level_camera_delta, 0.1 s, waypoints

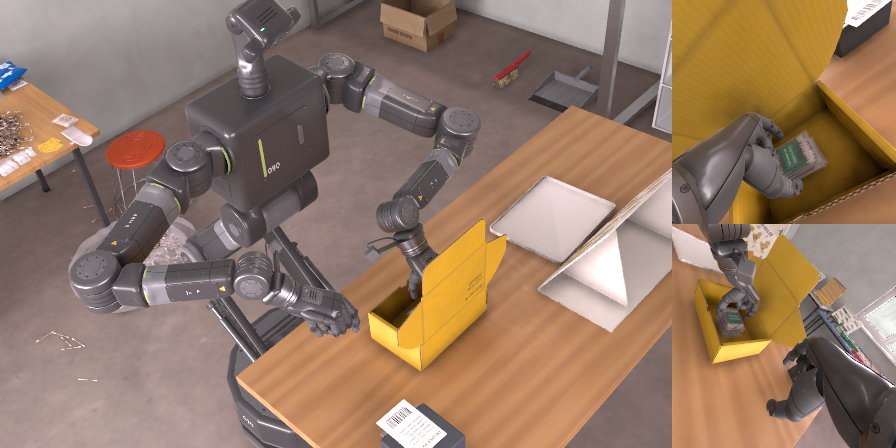R -135 1212 1041, 18 98 -2, 98 -18 -9, 39, tips 15 9 124, 15 84 125, 6 44 74, -10 40 66, -22 39 59. L 57 1313 1181, -5 100 5, -70 -7 71, 46, tips 15 -5 124, 15 -88 126, 6 -43 74, -10 -41 64, -22 -40 58. Base. Camera 1381, -8 66 74, 99 11 0

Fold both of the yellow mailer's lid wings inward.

R500500500500500500499t500500500i500500500m500500500r500501500l500500499 L500485500500500500499t499500500i500500500m500500501r500500501l500500500 B500500500
